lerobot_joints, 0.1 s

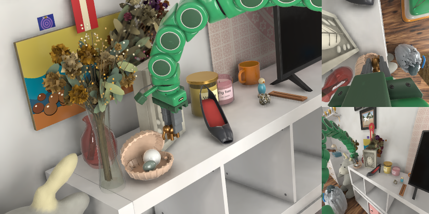R joints -24 12 -15 18 15 23 129, 580 403 137, 14 -13 -98, -99 1 -14, 24. Camera -494 1314 736, 72 -59 -36, -66 -73 -13
{"j1.pos": -24.2, "j2.pos": 11.9, "j3.pos": -15.3, "j4.pos": 17.6, "j5.pos": 14.5, "j6.pos": 23.2, "j7.pos": 129.3, "grip.pos": 26}

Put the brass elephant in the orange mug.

{"j1.pos": -22.5, "j2.pos": 10.6, "j3.pos": -14.0, "j4.pos": 18.8, "j5.pos": 13.1, "j6.pos": 23.0, "j7.pos": 124.1, "grip.pos": 0}
